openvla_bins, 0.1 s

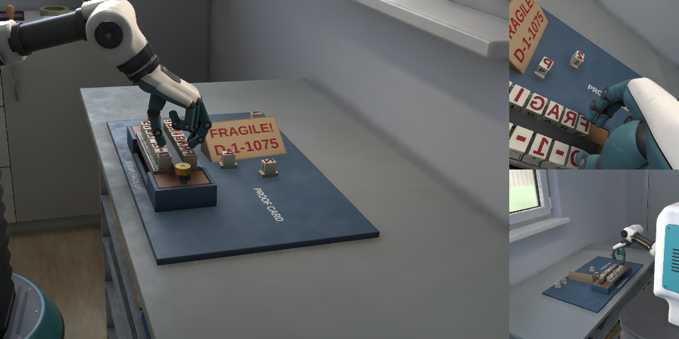R -135 -53 1172, -5 91 41, 98 -2 18, 36, tips 14 21 125, 24 72 125, 7 73 125, -10 40 66, -21 39 59. Base. Camera 548, 5 -91 -41

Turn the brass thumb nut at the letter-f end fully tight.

131 131 121 128 130 129 96 128 128 128 128 128 128 128 128 128 128 128 128 128 128 128 128 128 128
